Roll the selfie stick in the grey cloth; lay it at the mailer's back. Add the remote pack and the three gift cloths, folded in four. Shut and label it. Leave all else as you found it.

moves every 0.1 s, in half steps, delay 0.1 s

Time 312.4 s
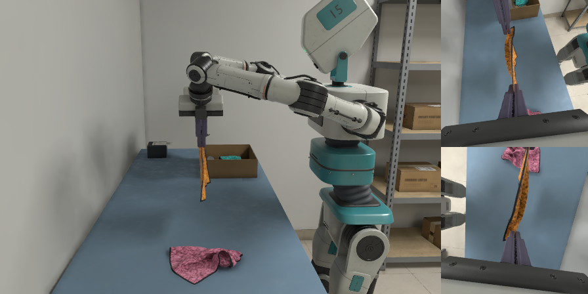C513 R482575606500600500400500496002e539521653 L484572556499589546600500504002e555528502

R500518500e500514506 L500520500e504516500
R500534500e500530504 L500534500e502530499
R500546500500500500500e500536506 L499544498e501538497
R500544500e500536504 L500544500e501540497
R500538500e501536502 L502538499e502538499
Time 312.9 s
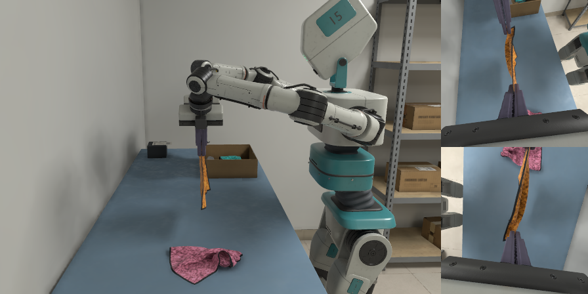C513 R482584606500600500400500496002e539528654 L484582556499589546600500504002e555536501

R501534502e500536500 L502536499e500536500
R499534503e500538500 L500536500e501536502
R498536501e500538500 L500536500e501536502
R500538500e500536500 L500534500e500536500
R500534500e502534499 L500532500e500534500
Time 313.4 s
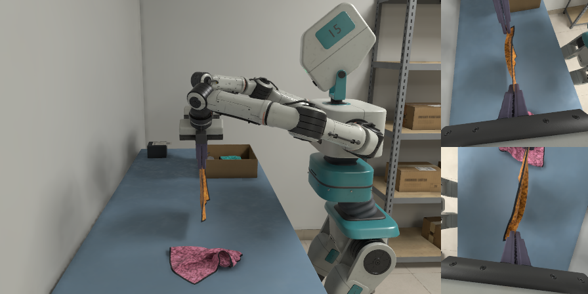C513 R482595606500600500400500496002e539539654 L484592556499589546600500504002e555546501

R500530500e502534499 L500530500e501534502
R500522500e504532494 L500522500e500530504
Re504518494 Le501516504
hold
hold
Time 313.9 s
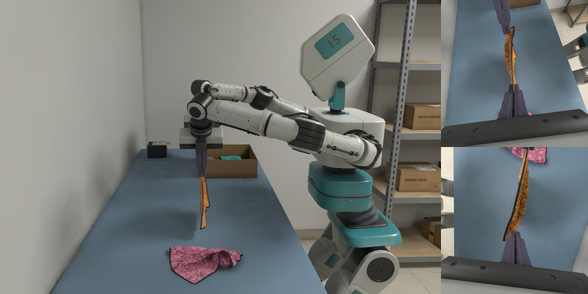C513 R482599606500600500400500496002e540545653 L484596556499589546600500504002e555552502

hold
hold
hold
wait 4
R487502500500500506500 L487502499500500506500
R470502500500500513500 L471504496499500513500
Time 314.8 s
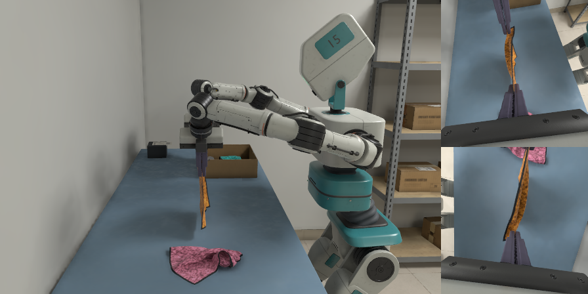C513 R482599606499600500400499496002e540545653 L484597556498589546600500504002e555552501

R460502500501500519500 L458508496499500520500
R454506498500498523500 L452512496498500524500
R459512498499498522500 L461516497499500522500
R470518498498500518500 L471520498501500519500
R478522499499500515500 L478524498499500515500
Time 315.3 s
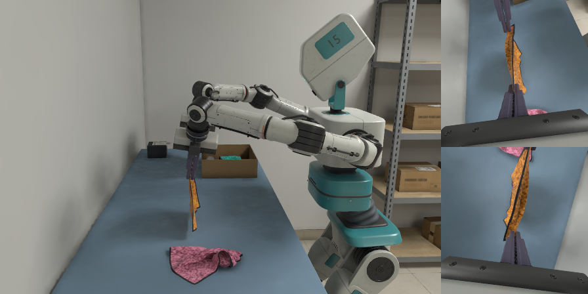C513 R471601606482598500402482496002e539544657 L473600555482588545598519504002e556555500

R489524500500500513500 L489524500499500513500
R505524502 L506524500
R520522501499500503500 L522522501
R530520502 L530520502
R535520502 L535520502
